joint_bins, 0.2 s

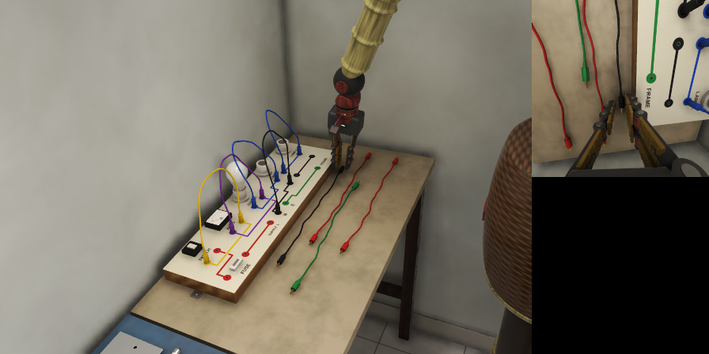R joints 20 45 35 75 -13 16 82, 625 -234 42, 12 -11 -99, 99 1 12, 20. Torso joints 393. Base. Camera 145 1004 878, 43 -71 -55, -88 -46 -9

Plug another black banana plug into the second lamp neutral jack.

129 129 129 128 128 123 127 39 128 128 128 128
